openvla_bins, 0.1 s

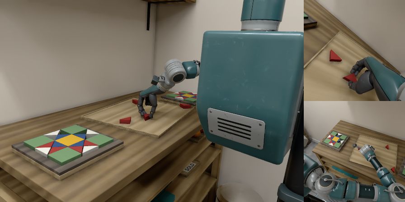R -20 53 959, -7 96 29, -81 -23 55, 21, tips 15 29 125, 24 64 125, 7 65 125, -10 40 65, -21 39 59. Base. Camera 330, 5 -96 -26

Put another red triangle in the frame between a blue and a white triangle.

128 124 127 128 128 128 13 128 130 128 128 126 128 128 126 128 128 128 127 128 128 127 128 128 128
